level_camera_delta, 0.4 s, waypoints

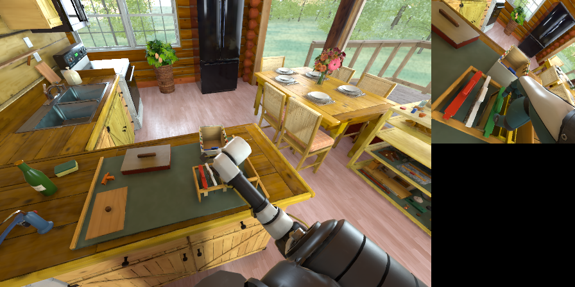R 30 556 484, 0 100 0, -23 0 97, 28, tips 15 17 124, 15 77 125, 6 44 74, -10 40 66, -22 39 59. Base. Head -36 40. Camera 1518, 0 65 76, 100 0 0

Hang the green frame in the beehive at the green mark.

R501505500500500500476t500508499i501490500m500500500r500500500l500500500 B500500500 E500500
